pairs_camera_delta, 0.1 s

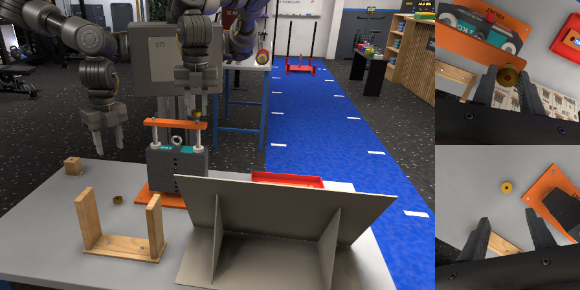R -307 6 882, -1 90 44, 72 -30 62, 49. L -57 -95 855, -1 90 44, 100 -2 5, 29. Base. Camera 591, 1 -90 -44

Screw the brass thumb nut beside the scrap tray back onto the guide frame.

R: position x=-2 y=+58 z=+28 rotation rx=-0.2 ry=+0.8 rz=+0.3 | L: position x=+2 y=+6 z=+3 rotation rx=-0.1 ry=-0.2 rz=+0.4 grip=-5 | base forward=+0 left=+0 turn_left=+0.0
